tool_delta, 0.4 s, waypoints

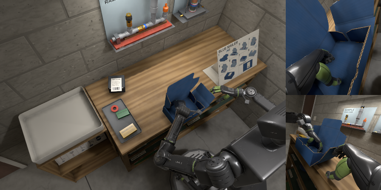R 495 1125 651, -65 75 -11, -72 -57 39, 62, tips 15 8 124, 21 85 125, 4 85 125, -12 86 122, -26 85 110. L 268 1194 588, 1 100 1, -9 1 -100, 66, tips 14 -3 124, 21 -85 125, 4 -83 125, -13 -85 122, -27 -88 109. Base. Camera 1990, 0 86 51, 100 0 0

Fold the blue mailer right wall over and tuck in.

R507527504511502467501t500500500i501501500m500500500r500500500l499504499 L498506522499500500485t501489501i500503500m500500501r499498500l500500500 B500500500
